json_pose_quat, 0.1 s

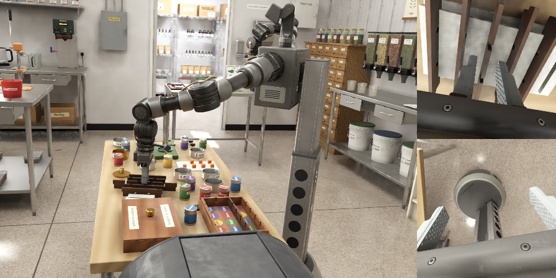R 319 -379 383, 0 0 -100, -48 -88 0, 110. L 411 656 54, 0 0 -100, -40 92 0, 26. Base. Camera -357 1881 625, 37 -89 -26, -92 -40 6
{"right": {"position": [0.319, -0.379, 0.383], "rotation": [0.000, -0.969, 0.247, 0.001], "gripper": 0.110}, "left": {"position": [0.411, 0.656, 0.054], "rotation": [0.001, 0.204, -0.979, -0.001], "gripper": 0.026}, "base": [0.000, 0.000, 0.000]}

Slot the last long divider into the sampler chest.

{"right": {"position": [0.319, -0.380, 0.383]}, "left": {"position": [0.412, 0.656, 0.047]}}
